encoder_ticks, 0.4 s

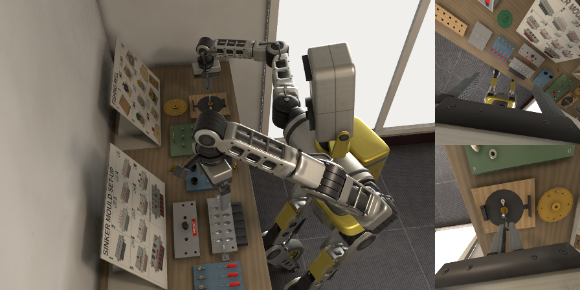R joints 87 120 -91 80 -87 86 67, 125 -689 924, 0 0 -100, 96 -29 0, 9. L joints 143 -4 -122 35 -33 115 -143, 446 40 1303, 0 0 -100, 0 -100 0, 110. Torso joints 390. Base. Camera 689 600 2166, -28 -59 -76, -89 45 -3
3035,3416,1010,2962,1054,3030,2809,9,3669,2004,662,2451,1675,3362,425,110,390,0,0,2048

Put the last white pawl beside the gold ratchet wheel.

3046,3399,880,2933,1073,2910,2837,0,3670,2004,662,2452,1675,3362,425,110,390,0,0,2048
